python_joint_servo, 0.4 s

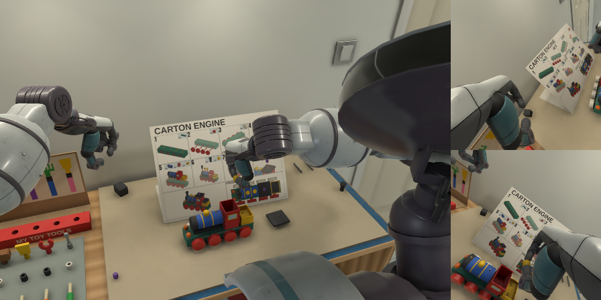R joints 104 31 -76 124 41 -98 80, 656 27 192, 7 -1 -100, 100 4 7, 3, tips 24 40 133, 27 72 136, 9 56 79. L joints 103 65 -63 95 90 -67 -4, 779 367 250, -3 -5 -100, -84 54 0, 15, tips 24 -34 133, 26 -83 135, 9 -54 92. Torso joints 419. Base. Camera -66 326 822, 78 -28 -56, -33 -94 2
right.servo_j([1.817, 0.544, -1.331, 2.158, 0.720, -1.715, 1.399])
right.gripper.move(0.003)
right.move_thumb(0.024, 0.040, 0.133)
right.move_index(0.027, 0.072, 0.136)
right.move_middle(0.009, 0.056, 0.079)
left.servo_j([1.801, 1.131, -1.101, 1.664, 1.576, -1.165, -0.068])
left.gripper.move(0.015)
left.move_thumb(0.024, -0.034, 0.133)
left.move_index(0.026, -0.083, 0.135)
left.move_middle(0.009, -0.054, 0.092)
torso.move(0.419)
base.move(0.000, 0.000, 0.000)

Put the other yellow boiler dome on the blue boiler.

right.servo_j([1.781, 0.419, -1.403, 2.110, 0.636, -1.745, 1.478])
right.gripper.move(0.000)
right.move_thumb(0.025, 0.046, 0.131)
right.move_index(0.028, 0.066, 0.133)
right.move_middle(0.009, 0.056, 0.078)
left.servo_j([1.803, 1.130, -1.100, 1.665, 1.577, -1.165, -0.066])
left.move_thumb(0.024, -0.033, 0.134)
torso.move(0.418)
